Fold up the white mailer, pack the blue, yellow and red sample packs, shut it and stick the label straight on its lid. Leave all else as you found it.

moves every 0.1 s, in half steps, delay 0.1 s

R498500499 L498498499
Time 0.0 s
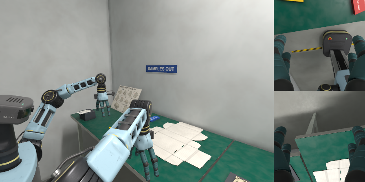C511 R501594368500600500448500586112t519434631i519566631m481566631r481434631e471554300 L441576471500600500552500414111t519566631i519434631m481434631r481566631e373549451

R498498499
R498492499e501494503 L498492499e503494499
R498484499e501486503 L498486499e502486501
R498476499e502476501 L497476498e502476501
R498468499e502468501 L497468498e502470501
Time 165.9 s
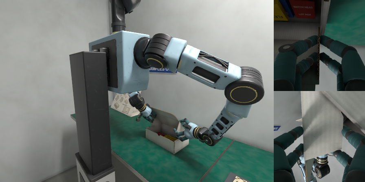C511 R561595443460525588441567455061t519466631i519543631m481523629r481466631e578517354 L525596484553574541436502577000t519506631i519492630m481492631r481506630e477514523

Lt500503500i500496500m500496500r500504500
Lt500508500i500492500m500493500r500508500
Ri500480498r500520496 Lt500512500i500490501m500489500r500511501
Lt500511500i500493501m500492500
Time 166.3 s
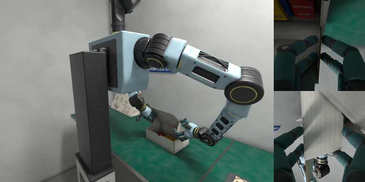C511 R561595443460525588441567455061t519466631i519543631m481523629r481467631e578517354 L525596484553574541436502577006t519511631i519489630m481488631r481510630e477514523

Lt500505500m500496500
Li500498500
hold
L490488493t500499500e490504503
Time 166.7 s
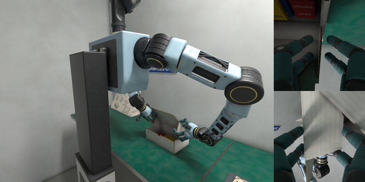C511 R561595443460525588441567455061t519466631i519544631m481523629r481467631e578517354 L525596484553574541436502577022t519520631i519481631m481481631r481519631e477514523

L470458476e476508510
L450438477t500502500i500497500m500497500r500503500e460504518
L441442507500502503500e428496533
L445458547506510512500t500505500i500495500m500495500r500505500e402482541
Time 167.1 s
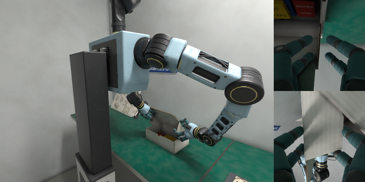C511 R561595443460525588441567455061t519466631i519544631m481523630r481467631e578517354 L520590482553575541437502577024t519520631i519480631m481480631r481520631e474515524

L459464576520526531500m500496500r500504500e400462545
R498500499498500499500 L477458584530542548500t500506500i500494500m500495500r500506500e426440539
L502444580533552560500t500504500m500501499e466418530
L526432560529558567500t500506500i500494500m500508498r500506500
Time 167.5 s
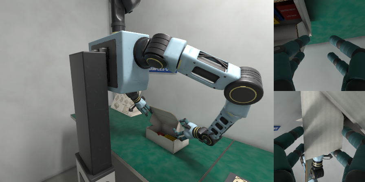C511 R560595444461525589440566455061t519467631i519544631m481524630r481467631e578517354 L514584492545579541451484585035t519526631i519475631m481462632r481525631e460510531

R500502493 L552426530522562569500m500505498
L568430497515566569500t500506500i500493500m500498499r500507500
Rm500493499r500518496 L578440469503572566500m500496500
L577452449493576561500i500496500
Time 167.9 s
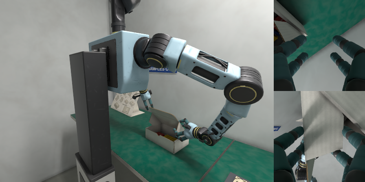C511 R560595444461525588441567455061t519467631i519544631m481523630r481468631e578517354 L524572497526589538500460592048t519533631i519468631m481469630r481532631e468492532

L575464435484578557500
L570476425477578550500
L567484420468580541500
L562492416464578533500
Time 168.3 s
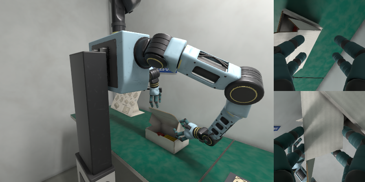C511 R561595443460525588441567455061t519467631i519544631m481523630r481468631e578517354 L535568485510597521549477584051t519534631i519466631m481466631r481534631e480487526

L557498416463572528500
L554502413469558520500
L551506411480536511500
L537514413e557520450
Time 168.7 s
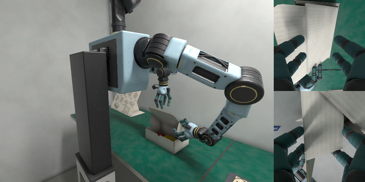C511 R561595443460525588441567455061t519467631i519544631m481523630r481468631e578517354 L544568471500600501577499563051t519534631i519466631m481466631r481534631e490491519

L506524426e542512461
L476534444e518516481
L460538460e505520493
L459542471e505520493
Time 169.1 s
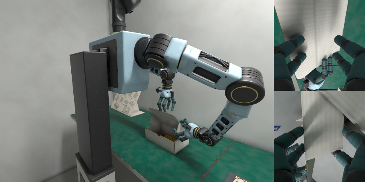C511 R561595443460525588441567455061t518467631i519545631m481523630r481469631e578517354 L544572460500600500579500562050t519534631i519467631m481467631r481534631e495493514

L468548480e506522492
Rr500513497 L477552484501500498500m500497501e507524490
Rm500497499r500509498 L486552492505500493500i500498500
L493550500512500486500i500498500m500496501
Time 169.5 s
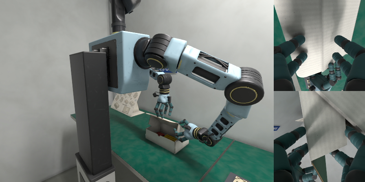C511 R560596443460525588441567455062t518470630i519548631m481519629r481475630e578518354 L540580457501600500579499562050t519534631i519467631m481468631r481534631e496497513

L499544504519500477500i500498501
Ri500476498m500499500 L504538508519500477500
L508534510510500490500m500497501
L509528511499500502500m500499500
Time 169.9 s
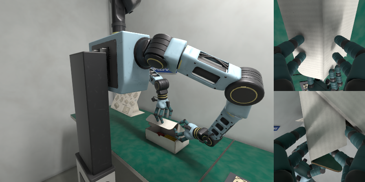C511 R560596443460525588441567455062t518470630i519548631m481519629r481474630e578517354 L541586458511599508578487561051t519534631i519466631m481465631r481534631e497499511

L507520510m500501500
hold
hold
hold
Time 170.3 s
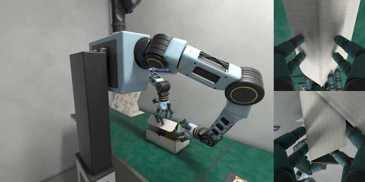C511 R561596443460525588441567455062t518470630i519548631m481519629r481474630e578517354 L542588459507600506578490562052t519534631i519465631m481465631r481534631e497500511

Rt500508499i500479499r500507499
Rt500503499i500491500m500499500r500503499 Lm500502500
Rt500499500i500501500m500501500r500499500
Rt500497500i500503500m500503500r500497500
Rt500495500i500504500m500505500r500495500
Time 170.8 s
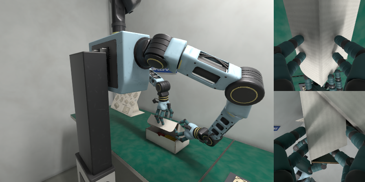C511 R561596443460525588441567455066t518469630i519551630m481520630r481473630e578517353 L542588458508600506578490562052t519534631i519465631m481465631r481534631e497500511

Rt500485500i500512500m500524501r500482500 Li500501500
Rt500483501i500518500m500527502r500479501 Lm500502499
Ri500512500m500524501r500482501
Rt500493500i500504500 Li500502500
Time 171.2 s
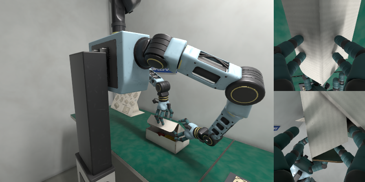C511 R561595443460525588441567455091t518454631i519561632m481541632r481457631e578517353 L541588458508600506578490562053t519534631i519465631m481466631r481534631e497500511

Rr500495500
R498502499t500499500i500502498
R508496481
R519488459 Li500503500m500501500
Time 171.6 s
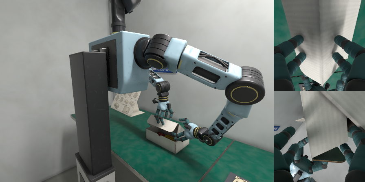C511 R561595443460525588441567454094t518450631i519561632m481549631r481451631e578517353 L541588458508600506578490562052t519534631i519465631m481466630r481534631e497500511

R528482436i500504498
R532480427502500501500t500503500i500500498m500498500r500502500 Lm500501501
R538480432513520524500i500489499 Li500504500
R544482441528548551500t500505500i500487500m500495500r500505500
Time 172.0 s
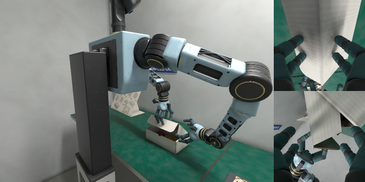C511 R565593433461525588441567455094t518451631i519561630m481549631r481451631e578513348 L541588458508600506578490562053t519534631i519465631m481466631r481534631e497500511

R554486448542574576500t500505500i500486501m500495500r500505500
R560486449548586588500i500494500r500505500
R563488452550590592500i500494500m500497500r500503500 Li500504499
R566488456551588595500i500499500m500499500r500501500 Li500505499
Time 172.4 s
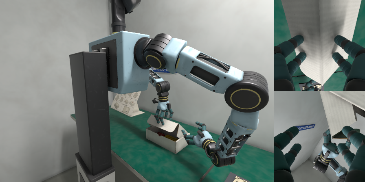C511 R576589424499491600406535502074t518457631i519547631m481544631r481456631e571522344 L541588458508600506578490562052t519534631i519465631m481466631r481534631e497500511

R565488463554584597500t500505500i500493501m500493500r500506500
R567488467559580600500t501500500i500497500m500499500r500501500e469542505
R568488472562576603500t500499500e477530505
R571488479564572604500m500503500r500498500e486518502
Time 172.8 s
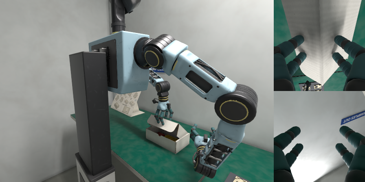C511 R587587418545476586411484542068t519459631i519543631m481541631r481459631e567528344 L541588458508600506578490562052t519534631i519466631m481466631r481534631e497500511

R574488489564572604500m500502500e494506498 Li500505500
R576490497564572604500
R575490511564572604500
R572494526561570604500
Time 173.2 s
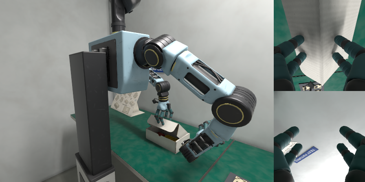C511 R602585415588492547466421551070t518457631i519543631m481543631r481457631e565529344 L541588458508600506578490562051t519534631i519466631m481466631r481534631e497500511

R563496547561568604500
R548500563560568606500e521498537 Lm500500499
R528502578562568607500e522504552 Li500505500
R512504587560566606500e521508561
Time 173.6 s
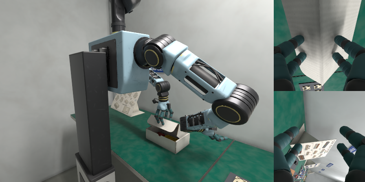C511 R612586421594529518525406525070t518457631i519543631m481543631r481457631e567529346 L541588458508600506578490562051t519534631i519466631m481466631r481534631e497500511

R498506587556566608500e518512564
R486508586552566610500e516512568
R477510582547564614500
R471508580543562616500 Lm500500501
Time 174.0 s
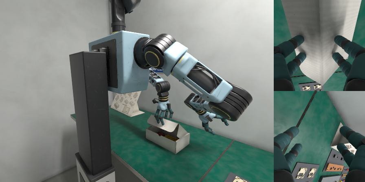C511 R611589436560580504578443472070t518457631i519543631m481543631r481457631e571531359 L541588458508600506578490562051t519534631i519466631m481466630r481534631e497500511

R466510576542562618500
R463510574542562618500
R459512572539558611500
R456514569536552599500
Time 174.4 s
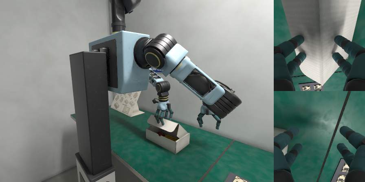C511 R606591447510599513580500441070t518457631i519543631m481543631r481457631e571533368 L541588458508600506578490562052t519534631i519466631m481466631r481534631e497500511

R451516566526536570500
R447516565516520540500
R445514564 Li500506500
R442514565
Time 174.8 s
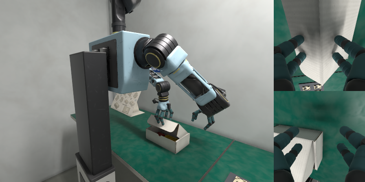C511 R597594460476593529560538429070t518457631i519543631m481543631r481457631e568537380 L541588458508600506578490562051t519534631i519466631m481466631r481534631e497500511

R441514563
R439514562
R440514561e484504540
R441512559
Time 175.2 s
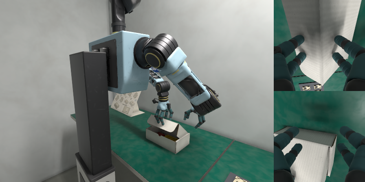C511 R589596469475593529560538429070t518457631i519543631m481543631r481457631e566538385 L541588458508600506578490562051t519534631i519466631m481466631r481534631e497500511

R454510544
R472504526
hold
hold
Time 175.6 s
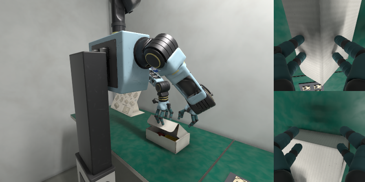C511 R582597476476593529560538429070t518457631i519543631m481543631r481457631e564538391 L541588459508600506578490562051t519534631i519466631m481466631r481534631e497500511

hold
R487528508
R477554518
R466578527
R464584531500498500500
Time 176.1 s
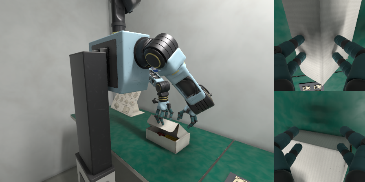C511 R580602478475593529560538429070t518457631i519543631m481543631r481457631e561539394 L541588458508600506578490562051t519534631i519466631m481466631r481534631e497500511

R464586531 Lm500501499
R465580529
R468558514
R470530498
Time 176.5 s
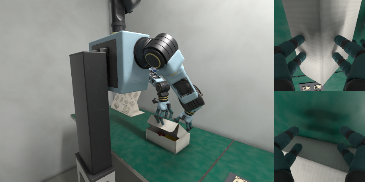C511 R575616483474592528560538430070t518457631i519543631m481543631r481457631e556539404 L541588458508600506578490562051t519534631i519466631m481466631r481534631e497500511

R473510483
R475502480 L502502501i500505500m500500501
R480500483 L510510502502496497500m500499501
L518520503503490495500
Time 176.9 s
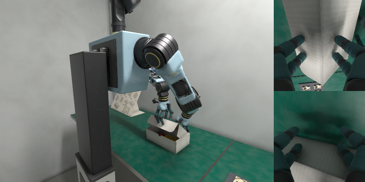C511 R571619482475593528560538430070t518457631i519543631m481543631r481457631e555542400 L541588459508600506578490562051t519534631i519466631m481467630r481534631e497500511

L519530504505490493500
R497500498500500500500 L513534502507494490500i500505499
L506536499511498488500m500501500
Rm500499500r500499500 L500538497514498483500
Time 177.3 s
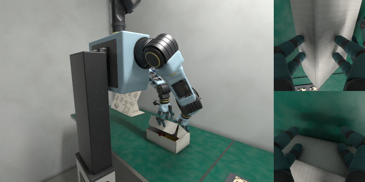C511 R570619481475593528561538430070t518457631i519543631m481544631r481457631e555543398 L544593459510599509575487565051t519534631i519466631m481465631r481534631e499503508

L495538494518498481500
L492538494521498478500m500502500
L490536493522500476500
L490532493520500475500t500505500i500500501m500498499r500504499
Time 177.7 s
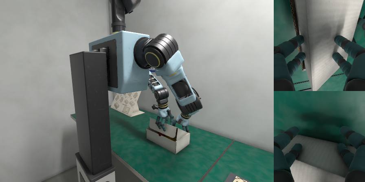C511 R570619481475593528561538430070t518457631i519543631m481543631r481457631e555543398 L543598458519596518573473563051t519534631i519466631m481465631r481534631e500507504

L490524493t500506500i500499500m500497499r500505499
L492514494506500492500t500507500i500496500m500495499r500507499
L492508494500500500500t500508500i500495500m500493500r500508500
L490506493497500505500t500508500i500493500m500492500r500509500
